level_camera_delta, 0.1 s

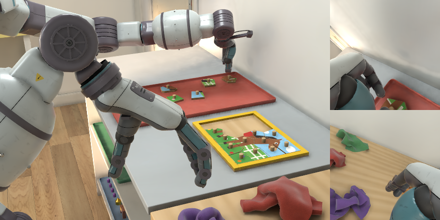R -30 391 636, 0 100 0, 99 0 -12, 119, tips 21 -14 152, 30 130 154, 6 130 155. L 233 607 1735, 1 100 3, -15 3 -99, 10, tips 24 -37 133, 26 -79 135, 9 -54 93. Base. Camera 654, -2 41 91, 100 4 0

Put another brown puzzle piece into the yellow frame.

R500500500 L500504499500500500501t500500499i500500500m500500500
